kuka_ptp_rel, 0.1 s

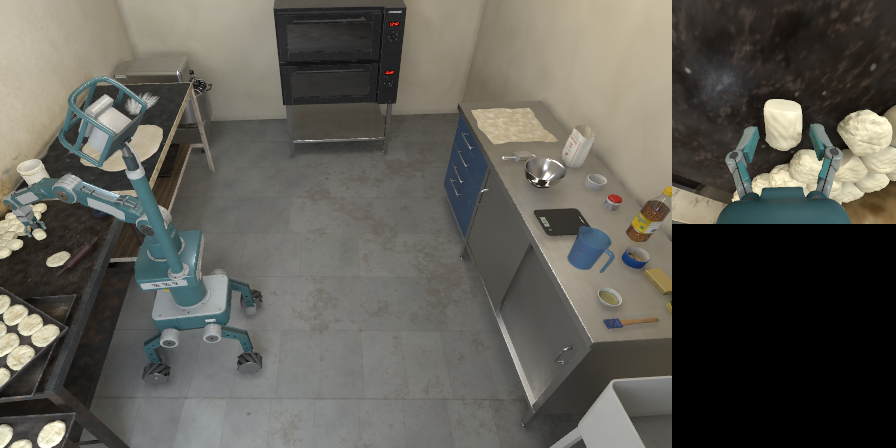R joints 17 63 53 0 63 29, 672 -206 37, 1 -1 -100, 72 69 1, 55. Base. Camera -604 1354 1457, -9 -71 -70, -99 12 0

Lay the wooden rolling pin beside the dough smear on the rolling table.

PTP_REL {A1 -0.30, A2 -3.03, A3 2.83, A4 -0.04, A5 0.00, A6 2.31}
